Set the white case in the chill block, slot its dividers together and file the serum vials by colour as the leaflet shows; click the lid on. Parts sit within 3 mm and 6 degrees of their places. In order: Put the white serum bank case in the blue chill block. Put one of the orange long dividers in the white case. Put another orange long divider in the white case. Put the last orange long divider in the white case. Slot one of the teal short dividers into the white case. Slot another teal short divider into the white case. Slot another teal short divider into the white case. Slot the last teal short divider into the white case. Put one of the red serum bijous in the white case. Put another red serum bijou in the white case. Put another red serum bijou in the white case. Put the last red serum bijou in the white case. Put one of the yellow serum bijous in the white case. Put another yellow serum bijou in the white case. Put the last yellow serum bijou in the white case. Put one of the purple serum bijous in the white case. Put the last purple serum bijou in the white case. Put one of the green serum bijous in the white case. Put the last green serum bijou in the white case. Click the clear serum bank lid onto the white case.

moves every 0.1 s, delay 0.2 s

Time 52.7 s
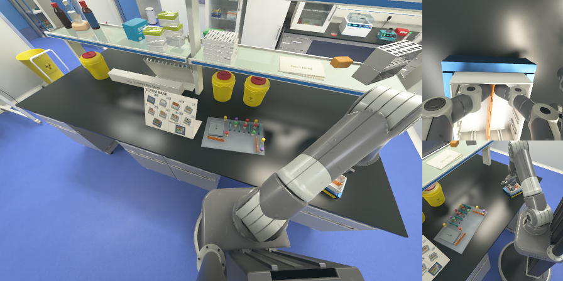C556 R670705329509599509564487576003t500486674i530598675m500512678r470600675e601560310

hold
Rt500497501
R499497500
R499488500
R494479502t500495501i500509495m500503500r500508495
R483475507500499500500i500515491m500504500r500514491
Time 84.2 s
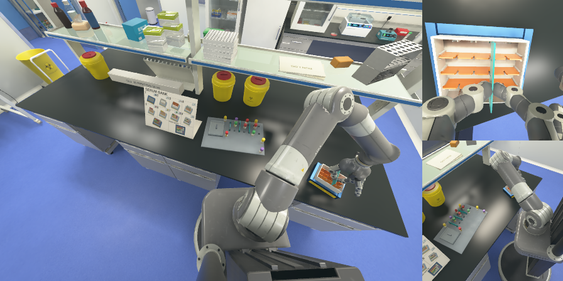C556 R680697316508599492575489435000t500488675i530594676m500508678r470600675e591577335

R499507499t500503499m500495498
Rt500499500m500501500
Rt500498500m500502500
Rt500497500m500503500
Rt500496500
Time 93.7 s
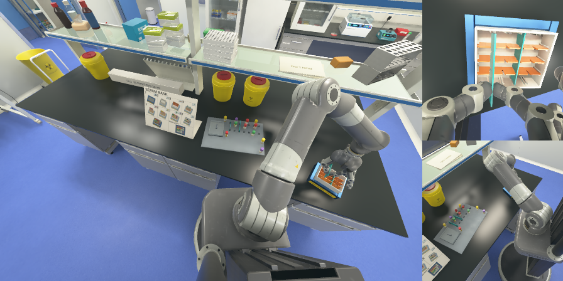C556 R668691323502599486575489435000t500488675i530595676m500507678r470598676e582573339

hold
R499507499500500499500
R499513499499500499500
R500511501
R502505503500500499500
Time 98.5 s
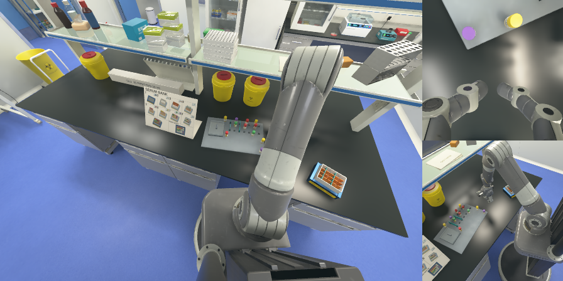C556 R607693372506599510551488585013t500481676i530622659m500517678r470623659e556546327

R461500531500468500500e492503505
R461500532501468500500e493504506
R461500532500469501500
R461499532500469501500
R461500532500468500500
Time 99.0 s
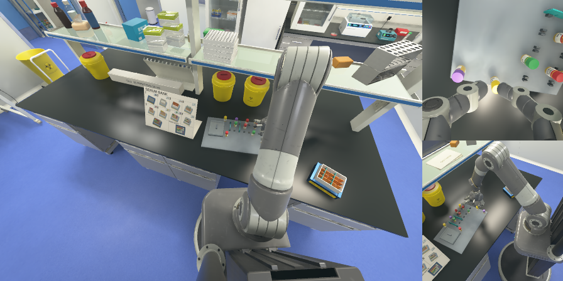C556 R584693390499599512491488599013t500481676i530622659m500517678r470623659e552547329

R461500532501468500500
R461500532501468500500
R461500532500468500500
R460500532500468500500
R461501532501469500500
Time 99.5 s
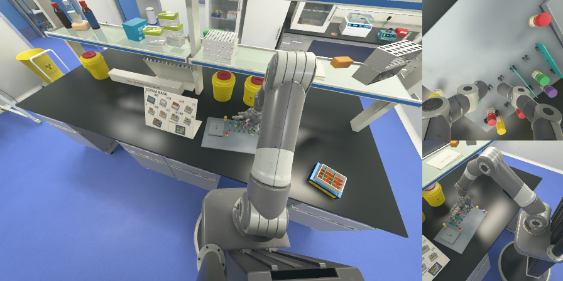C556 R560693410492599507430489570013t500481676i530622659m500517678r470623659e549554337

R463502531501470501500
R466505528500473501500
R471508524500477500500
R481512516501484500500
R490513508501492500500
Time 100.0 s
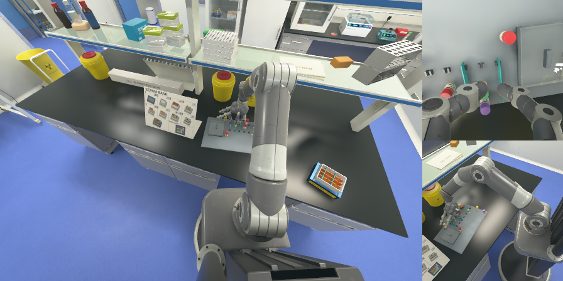C556 R542694424489599502404489527013t500481676i530622659m500517678r470623659e546563344

R497508503
hold
hold
hold
hold
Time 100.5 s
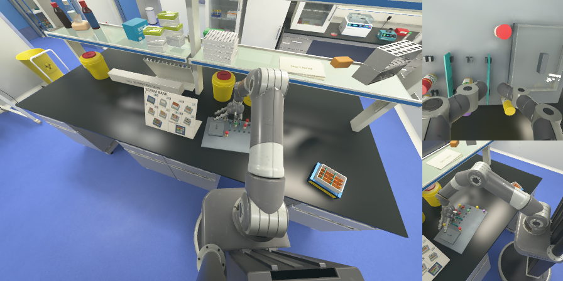C556 R538698428489599502402489516013t500481676i530622659m500517678r470623659e545569348

hold
R500508500
R500517500e498510506
R500522500e498513507
R500522500t500504500i500503498m500496500r500502498e500513507
R501520500t500505500m500495500e501512506
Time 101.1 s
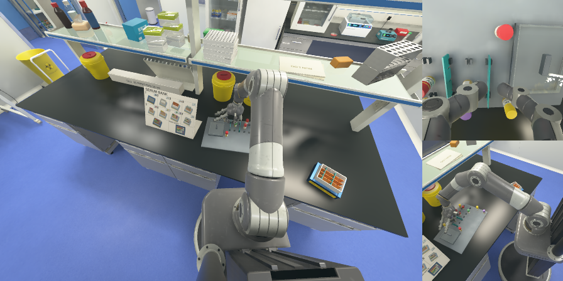C556 R538703428489599501402489516013t500481676i530622659m500517678r470623659e545573350

R501516500m500495500e501510505
R501509499t500505500m500495500e501505502
R500502500t500505500m500495500e500501500
Rm500495500
R500498500t500501500m500499500
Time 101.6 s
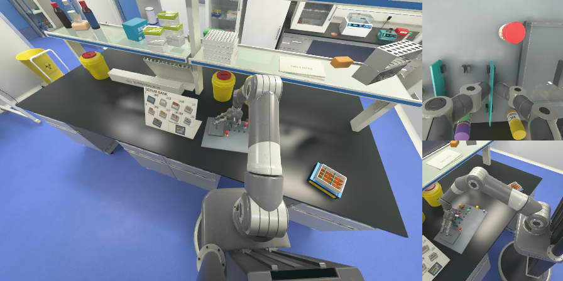C556 R538712427489599501402489516003t500485676i530624657m500511678r470622660e545577352

R500490500t500504498i500498502m500492496r500501499
R500480500t500509495i500493506m500484492r500498502
R500468499t500513493m500480489r500494505
R502461498t500512494i500492506m500481490r500492506
R511462492499501501500t500512495i500492506m500481491r500491506
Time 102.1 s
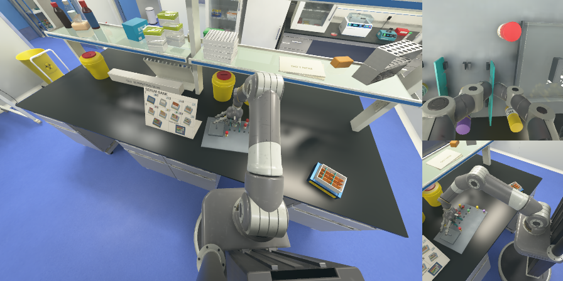C556 R538707428489599502402489516000t500488676i530623659m500509678r470621661e545574351

R522469483499503501500i500492506r500494504
R532479476499504500500i500492505r500498501
R537487471499504500500i500492505
R540494469498505500500i500492505r500503498
R542497468498505500500i500492505
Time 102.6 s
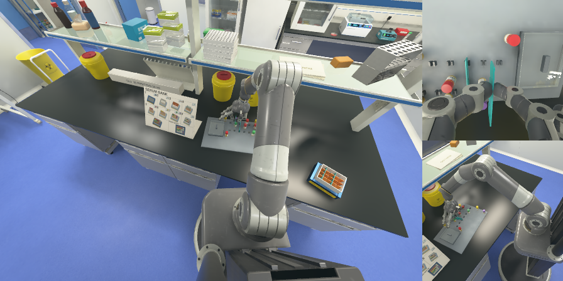C556 R547689421489599502403488520000t500489675i530611668m500508677r470605672e549560342

R542499467499505501500i500492505
R542500467499505501500e517489485
R543500467498505500500
R543500468498505500500
R543500467499505500500
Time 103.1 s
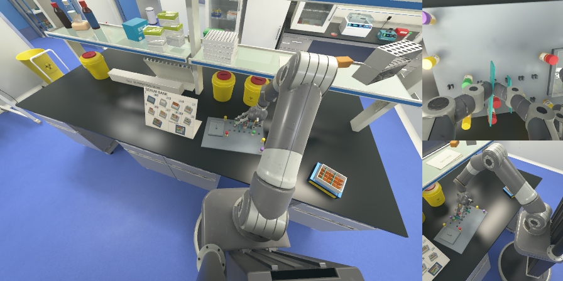C556 R572687401488599502405488530000t500489675i530599675m500508677r470604673e561550330

R543500467499505500500
R542500467498505500500
R542500467498505500500
R543500467499505500500
R542500467499505500500
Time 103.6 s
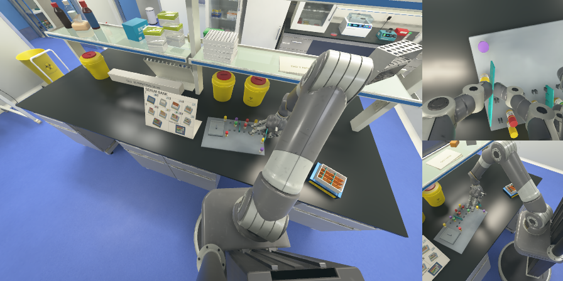C556 R593688385488599501408488538000t500489675i530598676m500508677r470604673e570548323

R542500467499505500500
R543500467498505501500
R543500467498505501500
R542500468499505500500
R542500468499505500500
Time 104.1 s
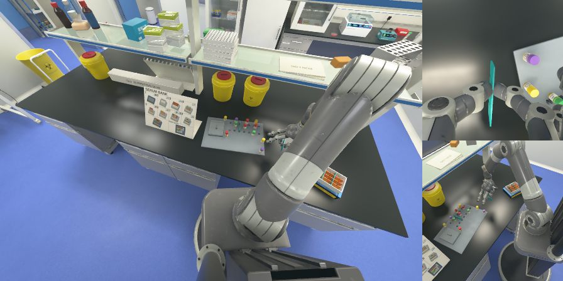C556 R617687366487599500413488547000t500489675i530598676m500508677r470604673e581547315

R543499467499505500500
R543500467499505500500e518506490
R542500467499505500500e518508490
R542500467499505500500e519509489
R541501467499505500500e520511488
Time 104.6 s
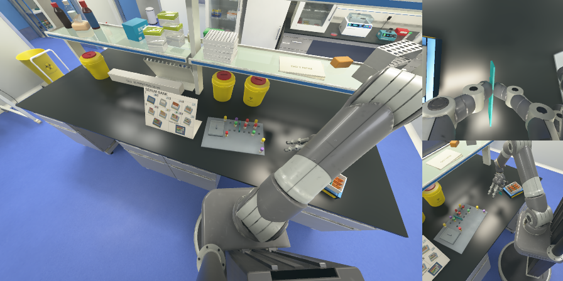C556 R641688348486599500418488556000t500489675i530598676m500508677r470605673e592550308

R541501469500505500500e520512488
R539501470500504500500
R536502471499504500500
R532505474499504500500
R525508481499503500500
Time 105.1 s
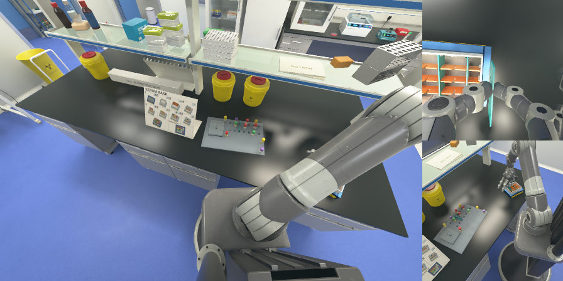C556 R664688330485599500423488563000t500489675i530598676m500508677r470605672e603556302

R515509489
R506506495500501499500
hold
hold
hold
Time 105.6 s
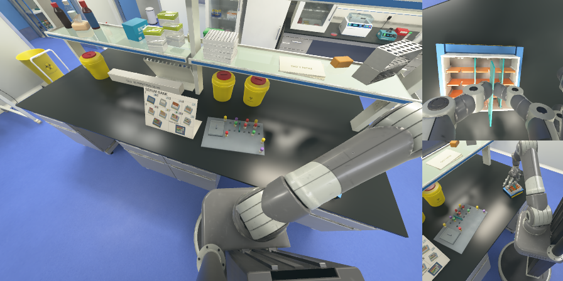C556 R675691321484599500426488567000t500489675i530598676m500508677r470605672e611563298

R500507500500499501500
R500513499
R501511500500500501500
R502505502
R500503502502500499500
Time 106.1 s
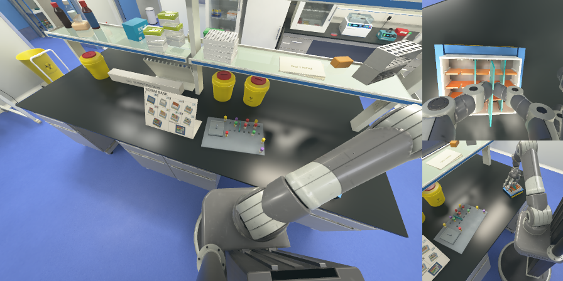C556 R675695321484599500426488566000t500489675i530598676m500508677r470605672e612566299

R499503500504500497500
R499504498505500495500
R498506498506500495500
R498508498504500497500
R499510499502500499500t500509496m500485493r500502498
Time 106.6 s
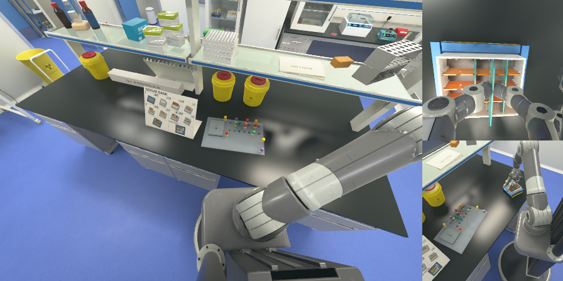C556 R675697321488599506426487566000t500489675i530598676m500508677r470605672e612563295

Rt500503499m500495498r500501499
R500502500t500499500m500501500r500501500
R500500499500500499500t500498500m500502500
Rt500497500m500503500
Rt500497500
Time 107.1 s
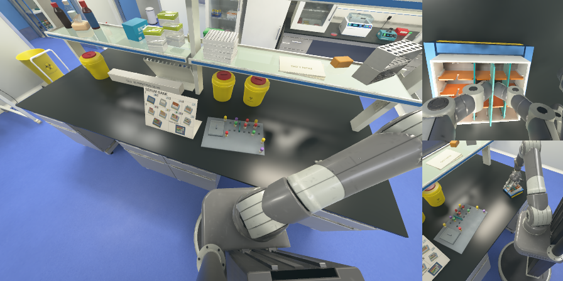C556 R675700321490599508425487565000t500488675i530598676m500509678r470602674e613564294

Rt500497500i500502499m500503500
Rt500498500i500511494r500508494
Ri500518488m500502500r500514490
Rt500499500i500518488m500502500r500514490
Ri500515488r500512490
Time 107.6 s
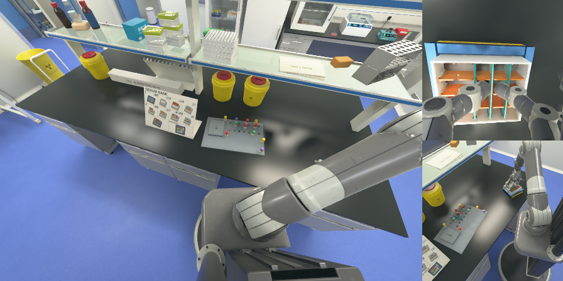C556 R675701320491599508425487565006t500484675i530601674m500513678r470606671e613564294

Ri500510492r500507494
hold
hold
R500489500
R497480503t500497500m500502500
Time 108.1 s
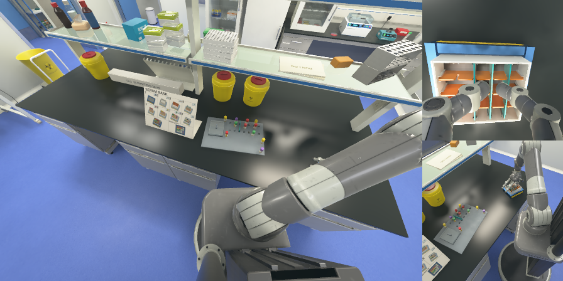C556 R675701320491599508425487565008t500484675i530622659m500515678r470623659e613564294

R484481513500498500500i500501499r500501499
R470488524500496500500
R463494531500495500500i500502499
R461497533499494500500
R459499534499494501500
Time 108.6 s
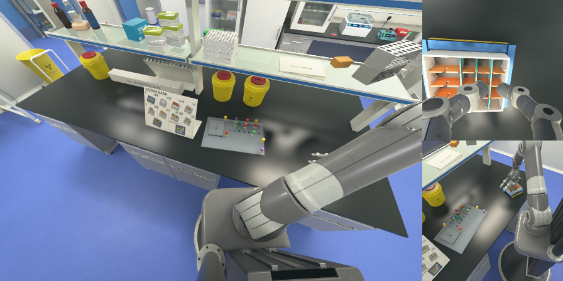C556 R668693326491599509423487563012t500481675i530623658m500517678r470624658e607557296

R458499535500495501500e480491519
R458500535500495500500
R457500535500494500500i500502498
R457500535500494500500
R458500535500494500500
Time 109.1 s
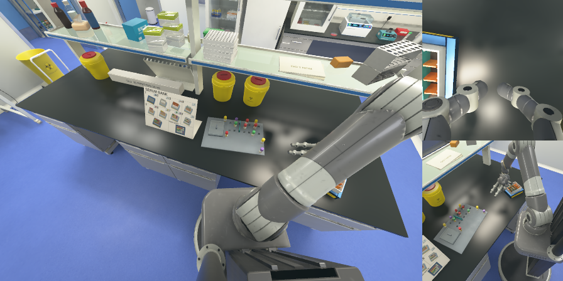C556 R646693345490599507417488555013t500481675i530623659m500517678r470624657e596551305

R458499535500494501500
R458499535500494501500
R458500535500494500500
R458500535500495500500
R458500535500495500500
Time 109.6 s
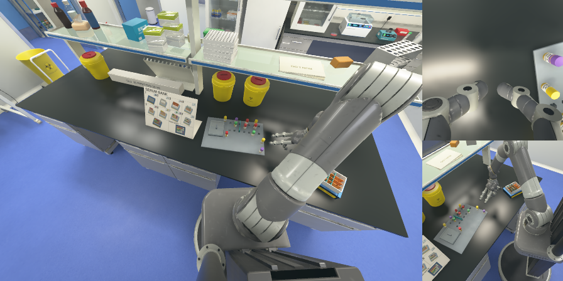C556 R622693364489599505411488545013t500481675i530623659m500517678r470624657e585549314

R458500535500494500500
R458500535500494500500
R458500535501494500500
R458500535501494500500
R458500535500494500500e477508519
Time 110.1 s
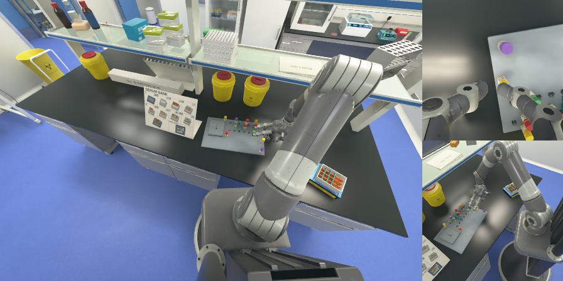C556 R596693386489599504407488534013t500481675i530623659m500517678r470624657e572551326

R458500535500494500500e477509519
R458500534500495500500e479510517
R460501532500495500500e481511517
R462502532501495500500e482513517
R464505530501495500500
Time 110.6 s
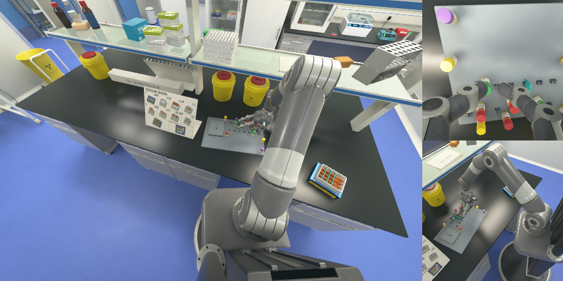C556 R573693405489599502404489524013t500481675i530623659m500517678r470624657e560556336

R468507526500495500500
R478511518
R489514510501499500500
R496509504
R499502501
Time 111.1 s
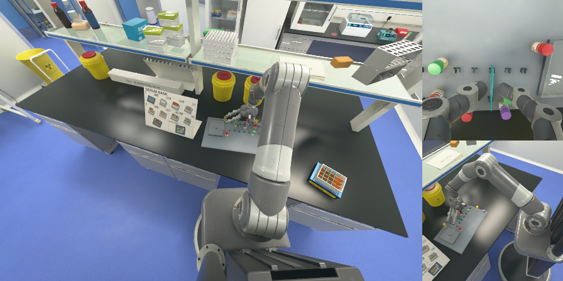C556 R557696418489599501402489516013t500481675i530623659m500517678r470624657e554563343

hold
hold
hold
hold
R500508500
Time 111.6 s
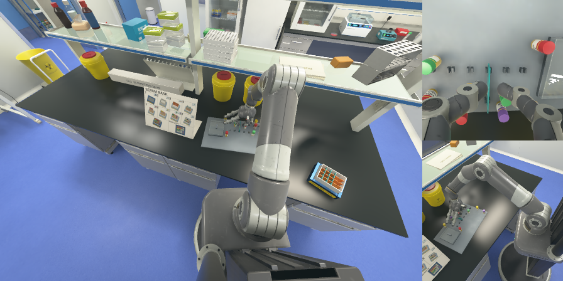C556 R556699419489599502402489516013t500481675i530623659m500517678r470624657e554565344

R500516500
R500521500
R500521500t500503500i500502498m500496500
R500520499t500504500m500495500
R500516500m500495500
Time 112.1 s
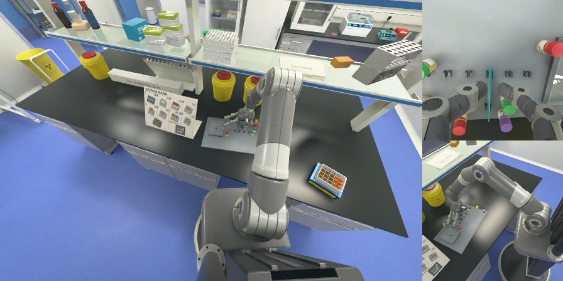C556 R556706419489599502402489516013t500481675i530623659m500517678r470624657e554568346

R500510500t500504500m500495500
Rt500504500m500495500
Rt500504500m500495500
Rt500504501
R500498500t500502499m500495498
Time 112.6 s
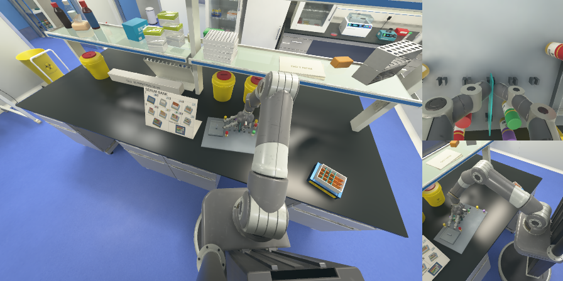C556 R556712419489599502402489516000t500486676i530622660m500509678r470624657e555573349

R500490500t500506497i500499500m500488494r500495504
R500481500t500511494i500496504m500481490r500493506
R500469499t500512494i500493506m500480490r500492506
R502462498i500493505r500492506
R509462493i500493505r500492506
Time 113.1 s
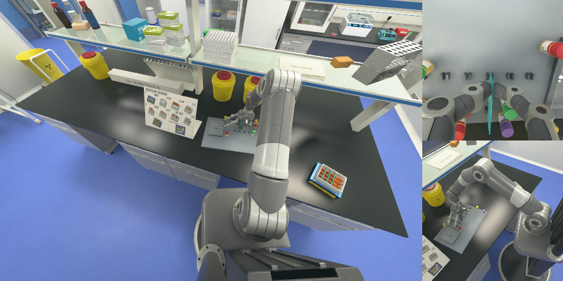C556 R556703419489599502402489516000t500488675i530617664m500508678r470618662e554567346

R518467485499502501500i500493505r500492505
R527476476499504501500i500493505r500492505e508478481
R533485470499504500500i500494504r500492505
R536493468498505500500i500498501r500492505
R538497467498505500500i500501499r500492505
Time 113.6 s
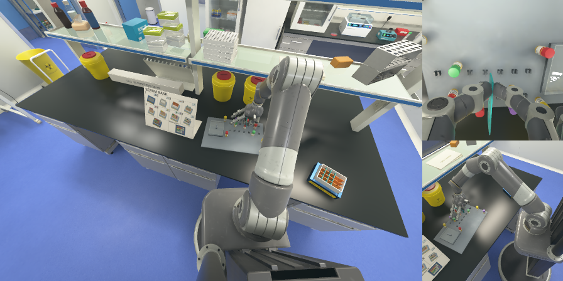C556 R565688411488599502403488520000t500488675i530608670m500508677r470608669e556556337

R539499466499505501500i500500499r500491504
R539499466499505501500i500497502r500494503
R540500465499505500500i500495503r500495502
R539500466499505500500i500494503
R539500465498505500500i500498501
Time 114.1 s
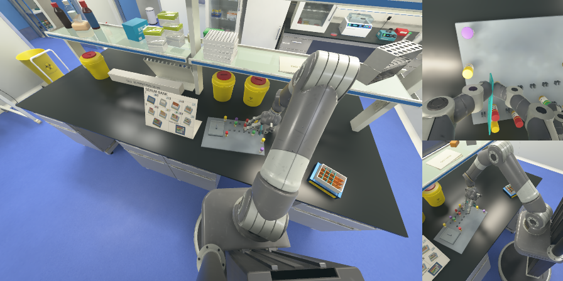C556 R586687392488599502405488529000t500488675i530605672m500508677r470596676e566549327

R539500465498505500500i500498501
R539500466499505500500i500497501
R539500466499505500500i500498501
R540500465499505500500
R539500465499505500500i500497501
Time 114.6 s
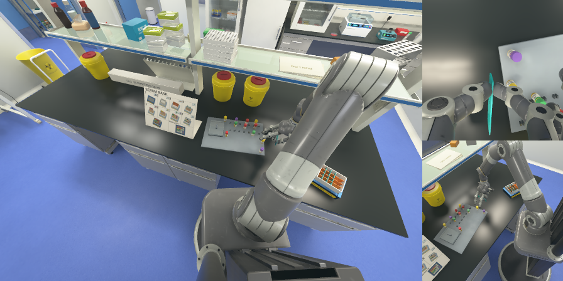C556 R611687371488599501409488539000t500488675i530598675m500508677r470595676e578546317

R539500465499505500500i500498501
R539500466499505500500
R539500466499505500500i500498501e516504489
R539500465499505500500e516505490
R539500465499505500500e518506489
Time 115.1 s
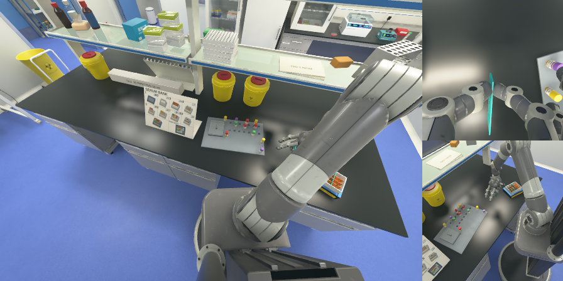C556 R632687352487599501413488548000t500488675i530597676m500508677r470595676e587547309

R540500465499505500500e519507488
R540500466499505500500e519508488
R539500466499505500500e519509488
R539500466499505500500e519510487
R538500466500505500500e520512487
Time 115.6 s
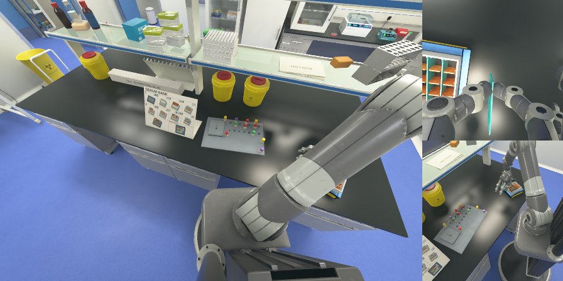C556 R655687332487599501418489556000t500488675i530595677m500508677r470595676e598551302

R537500467500505500500
R535501468499505500500
R533503470499504500500
R530505474500503500500
R522507481500503500500
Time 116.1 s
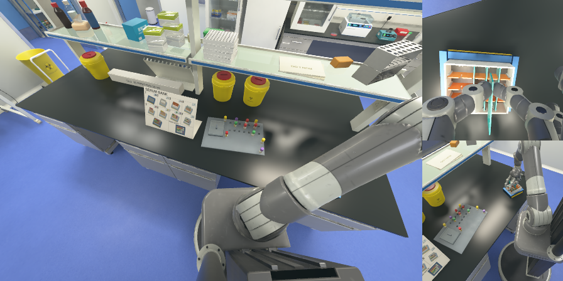C556 R673687316486599501423488563000t500488675i530595677m500508677r470595676e607557296

R513508488
R506506495
hold
hold
hold
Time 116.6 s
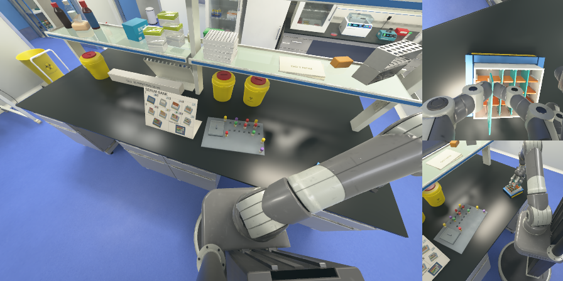C556 R682691308485599502425488566000t500488675i530595677m500508677r470595676e614563292

R500507499501501501500
R499513499
R501511500501501501500
R501505502
R500503501502500498500
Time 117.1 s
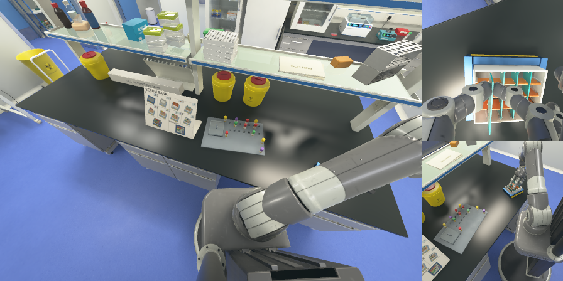C556 R682695308484599503426486566000t500488675i530595677m500508677r470595676e615566292

R499504500504500496500
R498506498505500496500
R498507497505500496500
R499509498504500497500
R499508499t500509496m500486493
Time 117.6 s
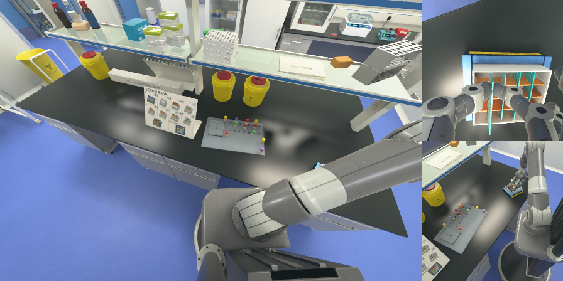C556 R681698308490599509426486566000t500488675i530595677m500508677r470595676e615564288

R499505499501500499500t500503499m500495498
R500502500t500499500m500501500
Rt500498500m500502500
Rt500497500m500503500
Rt500497500
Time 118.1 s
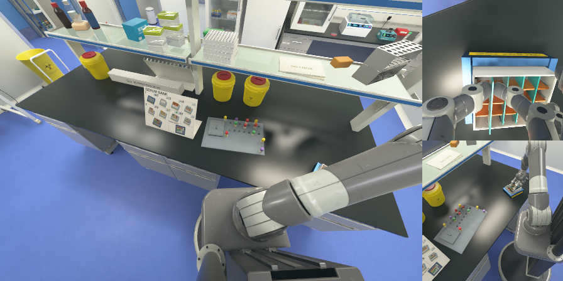C556 R681700308491599512426486565000t500487675i530595677m500510678r470595676e616564287

Rt500497500
Rt500499500i500512493m500503500r500512494
Rt500499500i500517491m500503500r500520489
Ri500519489m500503500r500522487
Ri500516489r500517488
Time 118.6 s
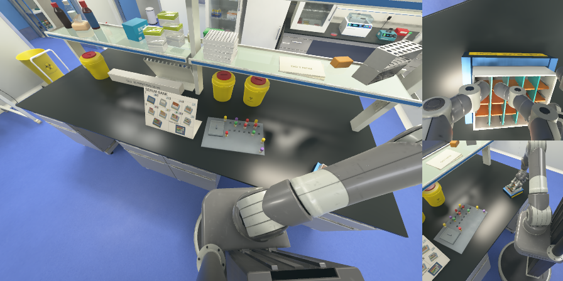C556 R681700308491599512426486565005t500484675i530600674m500513678r470600674e616564287

Rr500512491
Ri500509493
R500498500i500506494r500504496
R499490500i500505496r500502498
R497482502t500495500m500505500
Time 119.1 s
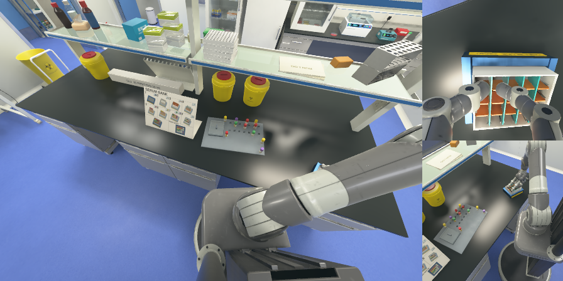C556 R681700308491599512426486565008t500483675i530622659m500515678r470623658e616564287

R488483515t500487500m500512500
R478489529
R471494538499500500500
R469496540e481489525
R468498541499500500500e481491525
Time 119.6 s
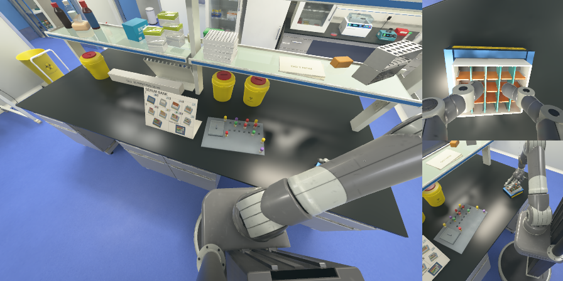C556 R673693319492599511425486565030t500472675i530625657m500526678r470625657e609557291

R468500541e482493522
R466501542499499500500
R467499542
R467499542499500499500
R467500542
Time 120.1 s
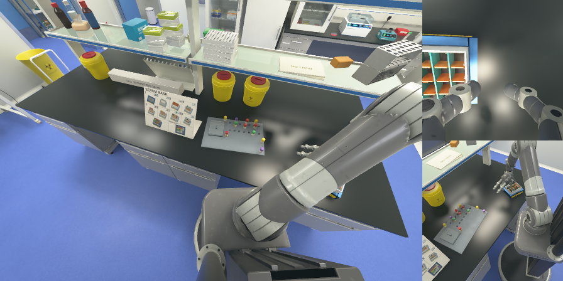C556 R656693340492599510425488565033t500471675i530625657m500527678r470625657e600553302

R466500543499499500500
R467500542
R467500542
R467500542500500499500
R467500542499500499500
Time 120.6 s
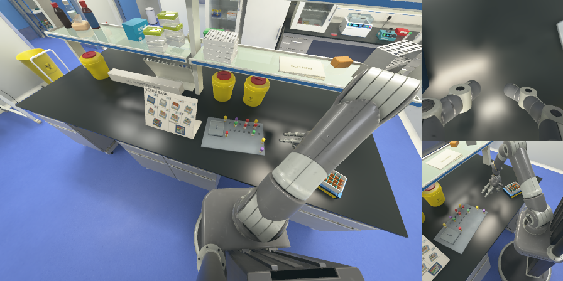C556 R636693365493599508425489565033t500471675i530625657m500527678r470625657e588553317

R466500542
R466500543
R467499542500499500500e478508523
R467499542499499499500e477510523
R467500543e479512521
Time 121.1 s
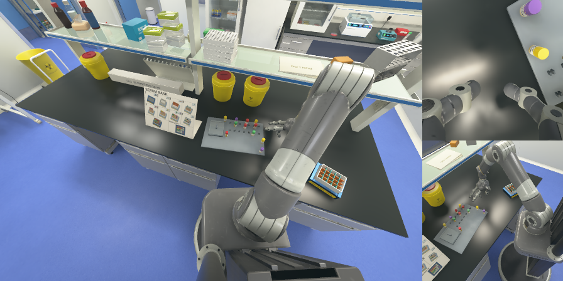C556 R619693387494600507425491565033t500471675i530625657m500527678r470625657e579555326

R468500542
R468500541500500500500
R468501540
R469502539
R471503536499500500500
